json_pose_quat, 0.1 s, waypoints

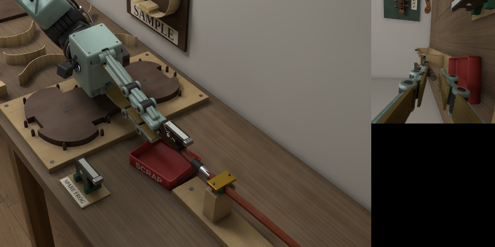R 955 -168 76, 0 -99 -17, 7 17 -98, 24. Camera 548 -731 657, 50 58 -64, 78 -62 5
{"arm": {"position": [0.955, -0.168, 0.076], "rotation": [0.021, 0.028, 0.765, -0.643], "gripper": 0.024}}

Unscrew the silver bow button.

{"arm": {"rotation": [0.138, 0.166, 0.747, -0.629]}}
